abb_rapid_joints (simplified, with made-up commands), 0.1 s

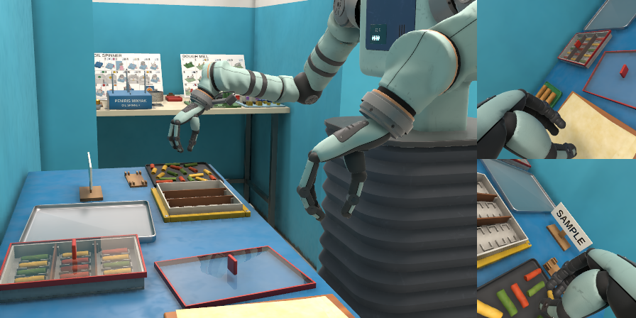R joints 4 44 -5 109 64 -76 27, 434 -337 888, 0 1 -100, 97 24 1, 12, tips 13 27 104, 18 52 105, 4 52 105. L joints 14 103 -41 117 71 -27 41, 387 430 963, 0 0 -100, -98 17 0, 22, tips 13 -22 105, 17 -56 105, 3 -57 105. Torso joints 325. Base. Camera 673 1021 1166, -26 -94 -22, -96 26 2
T_ROB_R: MoveAbsJ [4.5,44.0,-5.2,109.4,63.8,-75.9,26.8], v10, fine, tool0;
T_ROB_R: g_MoveTo 11.9;
T_ROB_R: Set_thumb [13.0,27.1,104.3];
T_ROB_R: Set_index [17.9,51.6,105.3];
T_ROB_R: Set_middle [3.5,51.8,105.5];
T_ROB_L: MoveAbsJ [14.1,102.6,-41.4,116.6,71.1,-26.6,41.5], v10, fine, tool0;
T_ROB_L: g_MoveTo 21.6;
T_ROB_L: Set_thumb [12.8,-22.2,104.6];
T_ROB_L: Set_index [17.5,-56.1,105.5];
T_ROB_L: Set_middle [3.5,-56.7,105.4];
Set_torso [325.1];
Set_base [0.0,0.0,0.0];

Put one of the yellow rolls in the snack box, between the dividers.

T_ROB_R: MoveAbsJ [2.5,43.3,-1.7,109.0,57.2,-77.9,36.9], v300, fine, tool0;
T_ROB_R: g_MoveTo 12.8;
T_ROB_R: Set_thumb [13.0,26.9,104.3];
T_ROB_R: Set_middle [3.5,51.9,105.5];
T_ROB_L: MoveAbsJ [14.2,102.6,-41.4,116.6,71.2,-26.7,41.5], v10, fine, tool0;
T_ROB_L: g_MoveTo 22.2;
T_ROB_L: Set_thumb [12.8,-21.7,104.9];
T_ROB_L: Set_index [17.5,-56.2,105.5];
T_ROB_L: Set_middle [3.5,-57.1,105.3];
Set_base [0.0,-0.1,0.0];
